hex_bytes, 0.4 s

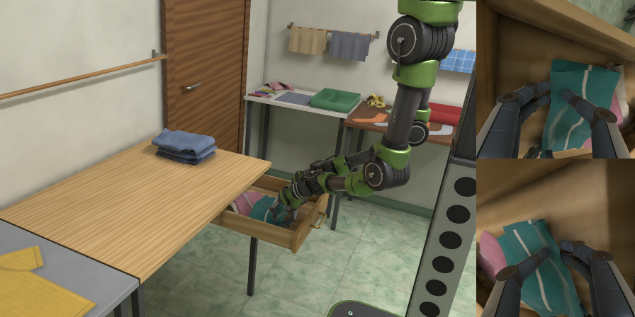R 271 905 1577, -27 95 14, 76 30 -58, 13, tips 0 -16 146, 12 15 146, -12 14 147. L 207 896 1414, -22 97 11, -93 -25 29, 17, tips 0 18 146, 12 -16 147, -12 -16 146. Base. Camera 1631, 2 41 91, 100 -5 0

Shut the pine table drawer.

80A87B7E06BD840815D398007DA80680081F80080082580081878A7EB93083D7EBD3D8008148038007E28008007F1801800800800
